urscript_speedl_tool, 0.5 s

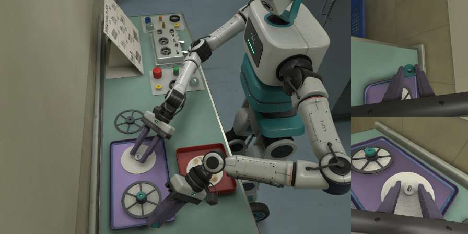R -147 906 609, -54 60 -58, -73 0 68, 43. L -64 833 326, -67 62 -41, -61 -78 -18, 27. Camera 1813, 0 75 67, 100 0 0

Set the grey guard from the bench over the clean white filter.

speedl(in_tool([0.035, 0.004, -0.030, -0.01, 0.00, 0.00]), a=5) # right
rq_move(144) # right
speedl(in_tool([0.000, 0.000, 0.000, 0.00, 0.00, 0.00]), a=5) # left
rq_move(219) # left
